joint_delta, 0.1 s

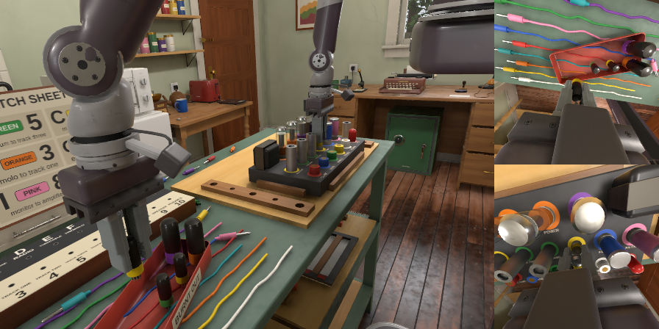R joints -15 47 39 86 0 8 15, 401 -99 97, 0 0 -100, 0 -100 0, 20. L joints 54 65 14 63 0 37 -54, 359 596 142, 1 0 -100, 0 -100 0, 20. Torso joints 915. Base. Camera 48 767 372, 55 -75 -36, -82 -57 -6

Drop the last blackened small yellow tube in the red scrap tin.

R500499498500499504502480 L501500500500501500499481
